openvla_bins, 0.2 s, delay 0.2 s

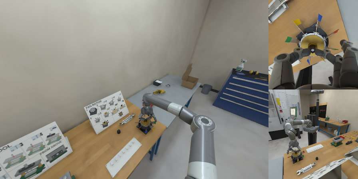R 116 303 920, 0 84 54, 98 -9 15, 11, tips 0 -20 158, 30 96 176, 0 15 161, -30 96 176. Base. Camera 868, 0 -84 -54

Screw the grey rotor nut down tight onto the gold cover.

128 128 128 128 201 175 0 128 128 128 128 128 128 128 128 128 128 128 128 128 128 128
